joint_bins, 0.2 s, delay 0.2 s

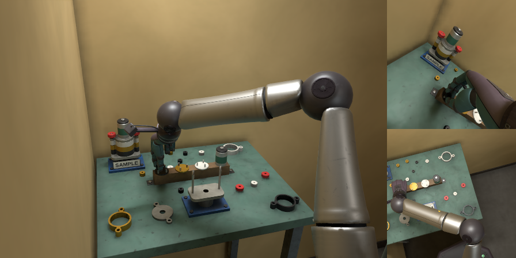R joints 25 41 62 89 -74 54 69, 633 120 72, 0 0 -100, 98 -18 0, 6, tips 14 36 124, 24 58 126, 6 55 125, -10 43 56, -22 42 51. Torso joints 554. Base. Camera -135 406 585, 80 -42 -43, -45 -89 2

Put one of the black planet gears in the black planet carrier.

127 129 126 129 126 127 130 0 128 129 128 128 128 128 128 128 128 128 128 128 128 128 128 128 128 128 128
